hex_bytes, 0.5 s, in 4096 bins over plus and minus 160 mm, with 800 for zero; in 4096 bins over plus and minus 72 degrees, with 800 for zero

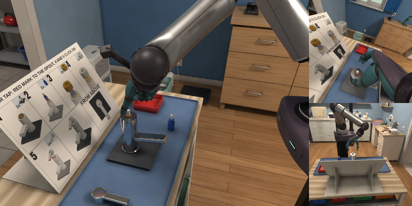R -71 419 623, -39 91 12, 29 0 96, 62, tips 15 8 125, 24 85 126, 7 85 125, -10 40 66, -21 39 59. Base. Camera 614, 0 56 83, 100 0 0

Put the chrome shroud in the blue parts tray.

7478109C38037FF7F984B80283C8008007AD8007FF7AA801800800800800800800800800800
